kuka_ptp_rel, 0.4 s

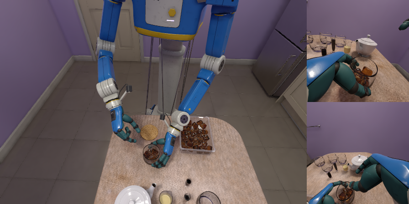R joints 13 17 -33 92 37 -39 41, 534 32 194, -5 70 -71, 100 7 -1, 18, tips 15 24 125, 15 70 126, 6 43 74. L joints -2 8 -21 69 -41 -5 115, 526 102 38, 43 -66 -61, -84 -55 0, 77, tips 15 -1 124, 21 -93 125, 4 -93 125. Torso joints 797. Base. Camera 811 211 740, -64 -24 -73, -35 94 0

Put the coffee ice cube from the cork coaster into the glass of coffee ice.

R: GRIP(29.8)
R: SET_thumb({thumb_x -0.2, thumb_y -8.4, thumb_z 0.0})
R: SET_index({index_x 0.2, index_y 8.3, index_z 0.0})
L: GRIP(80.8)
L: SET_thumb({thumb_x -0.5, thumb_y 15.3, thumb_z -0.8})
L: SET_index({index_x 0.6, index_y -11.4, index_z -0.3})
L: SET_middle({middle_x -0.2, middle_y -6.9, middle_z 0.0})
